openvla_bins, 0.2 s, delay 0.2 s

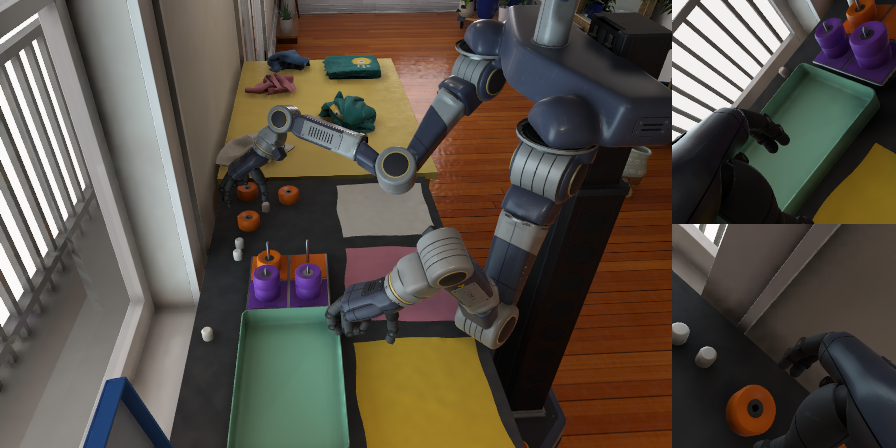R -230 -64 1363, 0 80 59, -98 13 -16, 75, tips 15 2 124, 24 91 125, 6 91 125, -10 40 66, -22 40 59. L 50 185 915, 0 80 60, 96 18 -23, 75, tips 14 -2 124, 24 -91 126, 6 -92 125, -10 -40 66, -21 -39 60. Base. Camera 848, 0 -80 -60

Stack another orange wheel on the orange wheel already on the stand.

128 130 130 128 128 128 198 128 128 128 128 128 128 128 128 128 128 128 128 128 128 128 128 128 128 128 128 128 197 128 128 128 128 128 128 128 128 128 128 128 128 128 128 128 128 128 128
